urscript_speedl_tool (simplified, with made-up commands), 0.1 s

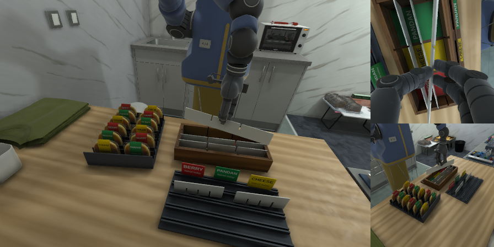R 164 345 540, 0 100 8, 41 -7 91, 0, tips 0 -10 176, 15 9 177, -15 10 178. Base. Camera 503, 3 57 82, 100 -5 0

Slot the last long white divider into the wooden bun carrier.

speedl(in_tool([0.007, 0.058, 0.094, -0.02, 0.06, -0.74]), a=5)
rq_move(255)
set_thumb([0.000, 0.000, 0.000])
set_index([0.000, 0.000, 0.000])
set_middle([0.000, 0.000, 0.000])
set_base([0.000, 0.000, 0.00])
